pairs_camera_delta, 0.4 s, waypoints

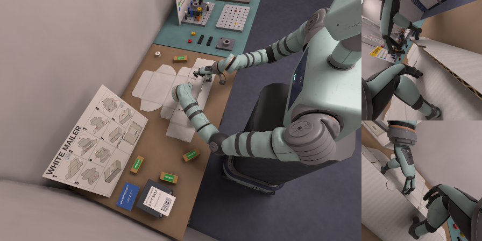R 114 -226 1035, -12 35 93, -93 -36 1, 30, tips 13 10 91, 13 68 92, 5 37 63. L 35 -143 1055, -7 35 93, -34 87 -36, 81, tips 13 8 102, 19 -85 105, 4 -90 106. Base. Camera 896, -12 -44 -89

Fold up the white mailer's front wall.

R: position x=-15 y=-7 z=+19 rotation rx=+0.1 ry=-0.1 rz=+0.0 grip=-1 thumb thumb_x=-2 thumb_y=+1 thumb_z=+0 index index_x=+0 index_y=+0 index_z=+0 middle middle_x=+0 middle_y=+0 middle_z=+1 | L: position x=+2 y=+6 z=+7 rotation rx=-1.2 ry=+0.1 rz=+0.5 grip=-12 thumb thumb_x=+4 thumb_y=-2 thumb_z=+0 index index_x=+4 index_y=+11 index_z=+2 middle middle_x=+0 middle_y=+0 middle_z=+0 | base forward=+0 left=+0 turn_left=+0.0
